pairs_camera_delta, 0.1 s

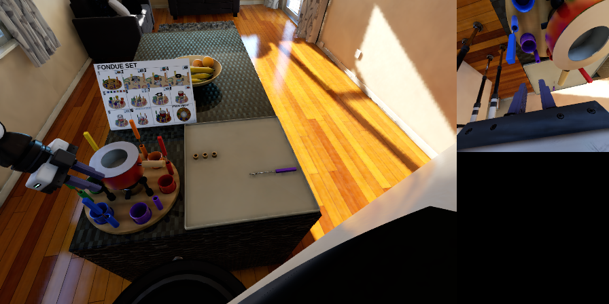R -336 76 528, 54 48 70, -13 -77 63, 25. Base. Camera 1435, 0 -65 -76

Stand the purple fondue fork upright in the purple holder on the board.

position x=+49 y=-18 z=+8 rotation rx=-0.5 ry=-4.6 rz=+3.9 | base forward=+0 left=+0 turn_left=+0.0
